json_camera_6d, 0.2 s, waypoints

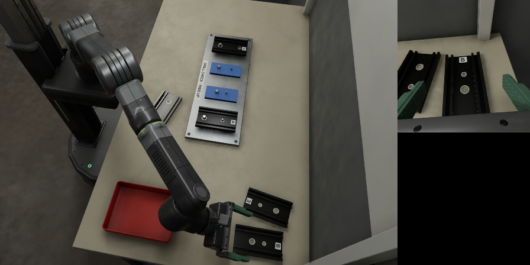R 129 282 830, 81 41 43, -17 86 -49, 110. Base. Camera 929, 0 -50 -87
{"arm": {"position": [0.129, 0.282, 0.830], "rotation": [0.569, -0.322, -0.757, -0.167, 0.856, -0.490], "gripper": 0.110}, "base": [0.000, 0.000, 0.000]}

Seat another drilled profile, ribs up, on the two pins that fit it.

{"arm": {"position": [0.137, 0.286, 0.834], "rotation": [0.569, -0.323, -0.757, -0.167, 0.855, -0.491], "gripper": 0.110}, "base": [0.000, 0.000, 0.000]}
